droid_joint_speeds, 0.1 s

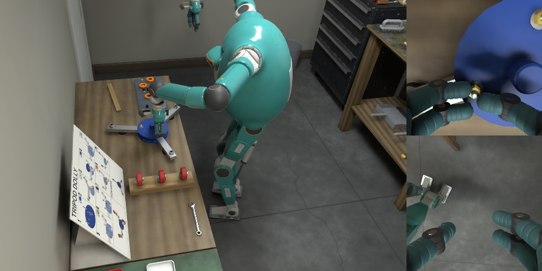R joints 71 97 -41 131 -69 96 -62, 307 -310 210, 0 0 -100, 47 -88 0, 40, tips 0 -29 145, 12 28 146, -12 28 146. L joints 51 97 -56 118 -89 72 -38, 351 407 40, 0 -1 -100, 27 -96 1, 4, tips 0 11 131, 12 -11 131, -12 -8 130. Torso joints 482. Base. Camera 46 1694 1187, 6 -75 -66, -99 -13 5

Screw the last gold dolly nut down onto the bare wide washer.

[0.00, 0.01, 0.00, 0.00, 0.00, -0.01, -0.01, 0.69, 0.000, 0.000, 0.000, 0.000, 0.000, 0.000, 0.000, 0.000, 0.000, -0.02, -0.01, 0.03, -0.05, 0.05, 0.03, -1.12, 0.99, 0.000, -0.020, -0.011, 0.000, 0.020, -0.008, 0.000, 0.000, 0.000, 0.000, 0.000, 0.000, 0.00]
